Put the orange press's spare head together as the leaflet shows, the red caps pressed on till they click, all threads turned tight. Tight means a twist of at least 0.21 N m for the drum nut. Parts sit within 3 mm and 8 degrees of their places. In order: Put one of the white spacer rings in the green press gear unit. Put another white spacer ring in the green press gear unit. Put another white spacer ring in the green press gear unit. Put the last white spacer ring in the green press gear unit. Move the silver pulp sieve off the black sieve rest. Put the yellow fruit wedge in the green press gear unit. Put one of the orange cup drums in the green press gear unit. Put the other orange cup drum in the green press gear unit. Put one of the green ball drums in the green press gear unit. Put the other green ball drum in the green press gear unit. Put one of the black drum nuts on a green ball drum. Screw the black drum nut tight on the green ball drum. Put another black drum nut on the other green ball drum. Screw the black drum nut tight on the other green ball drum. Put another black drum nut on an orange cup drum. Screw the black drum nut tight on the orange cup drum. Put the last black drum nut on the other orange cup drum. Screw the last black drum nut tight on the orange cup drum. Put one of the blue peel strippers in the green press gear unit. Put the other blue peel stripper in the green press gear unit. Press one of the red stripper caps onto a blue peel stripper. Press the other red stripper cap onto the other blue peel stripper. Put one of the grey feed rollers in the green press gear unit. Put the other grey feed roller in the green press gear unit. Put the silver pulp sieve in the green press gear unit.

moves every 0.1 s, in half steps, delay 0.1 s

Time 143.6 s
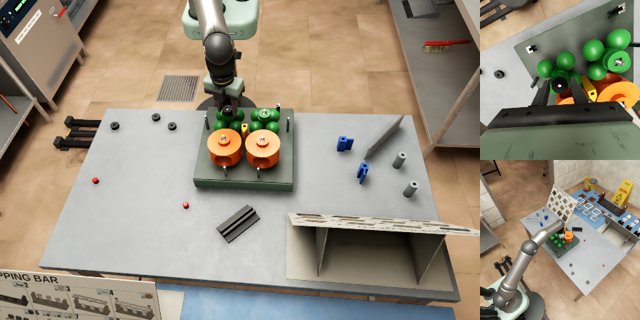C555 R477689430500600500599500483041e458600513

R500500500500384500500
R500500500500384500500
R500500500500384500500
R500500500500384500500e467508493
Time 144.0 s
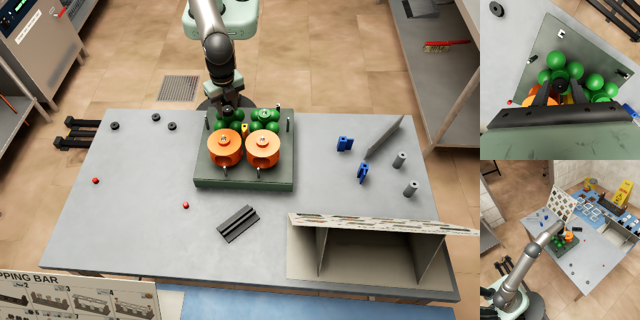C555 R477689430500600500575500566041e452601512

R500500500500384500500
R500500500500384500500
R500500500499384501500
R500500500499384501500
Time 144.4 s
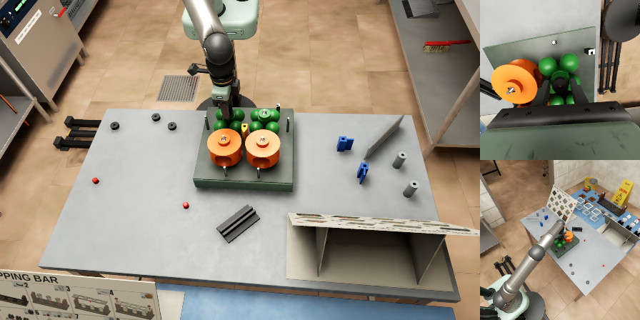C555 R477689430500600500496500600041e445603511

R500502500500384500500
R500502500500384500500
R500500500500382500500
R500500500500388500500
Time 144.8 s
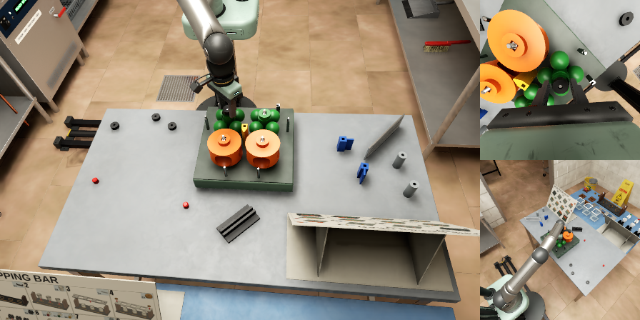C555 R477689430500600500419500559041e440606509

R500500500500418500500e479516493
R499500501500452500479
R500500500500478500500
hold
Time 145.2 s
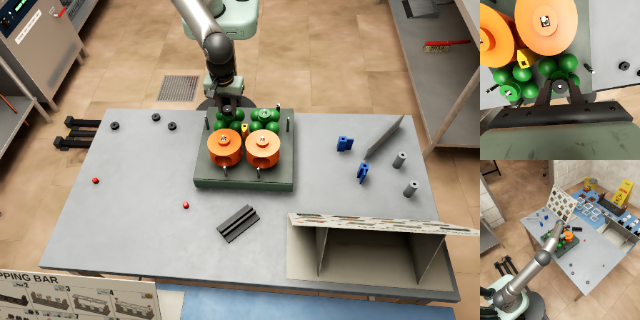C555 R477689430500600500402500519031e437608508

hold
hold
R500500500500500500500
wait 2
R500500500500550500500
R500500500500598500500
